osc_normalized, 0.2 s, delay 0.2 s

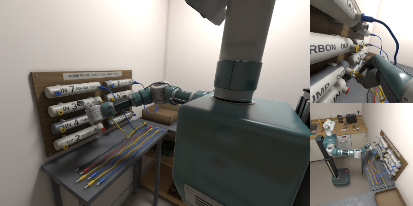R 720 -142 187, 58 -31 -75, 17 -86 49, 1, tips 16 35 124, 16 59 125, 7 44 67, -10 42 60, -21 41 54. Base. Camera 10 314 505, 58 -77 -27, -79 -61 5

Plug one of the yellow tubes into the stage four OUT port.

[0.010, 0.002, -0.004, 0.000, 0.000, 0.000, 1.00, 0.000, 0.000, 0.000, 0.000, 0.000, 0.000, 0.000, 0.000, 0.000, 0.000, 0.000, 0.000, 0.000, 0.000, 0.000, 0.000, 0.000, 0.000]
